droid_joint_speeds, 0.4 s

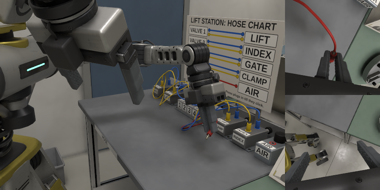R joints 134 68 -100 111 133 -85 -24, 358 -205 317, 10 51 -85, 96 -28 -5, 100. L joints 81 36 -75 89 80 -78 -82, 546 121 107, 26 -26 -93, 68 -63 37, 12. Torso joints 386. Base. Camera 482 -550 431, -18 93 -33, 98 19 0

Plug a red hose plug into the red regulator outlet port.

[0.00, -0.01, 0.00, -0.01, 0.00, -0.01, 0.00, 0.09, 0.18, -0.36, -0.61, -0.45, -1.40, 0.58, -0.54, 1.00, -0.003, 0.000, 0.000, 0.000]
